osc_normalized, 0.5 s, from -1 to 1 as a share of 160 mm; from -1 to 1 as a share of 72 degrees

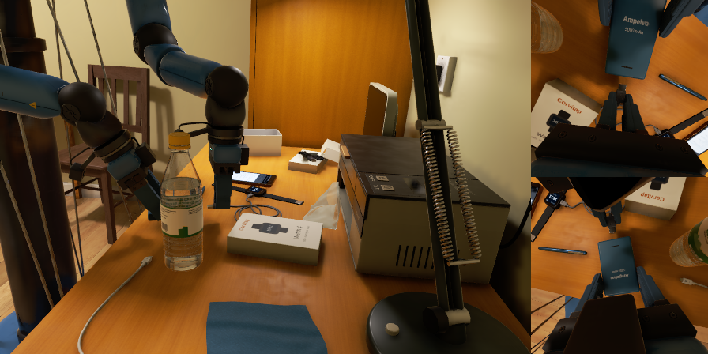R 348 -102 46, 44 29 -85, 55 -83 0, 61. L 448 -37 46, -3 -2 -100, -54 84 0, 15. Base. Camera 745 -676 351, -29 89 -34, 95 32 4

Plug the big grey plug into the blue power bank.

[0.000, 0.007, 0.001, -0.001, 0.000, -0.005, -0.10, -0.053, -0.032, 0.004, -0.003, -0.006, -0.053, 1.00, 0.000, 0.000, 0.000]
